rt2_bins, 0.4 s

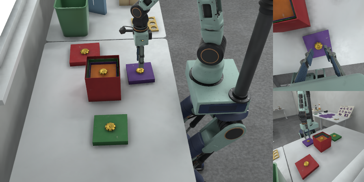R 313 -163 894, 0 0 -100, 9 -100 0, 45. Base. Camera 385 997 1857, -3 -70 -71, -100 5 0

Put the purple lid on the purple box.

0 128 128 103 128 128 128 152 128 128 128
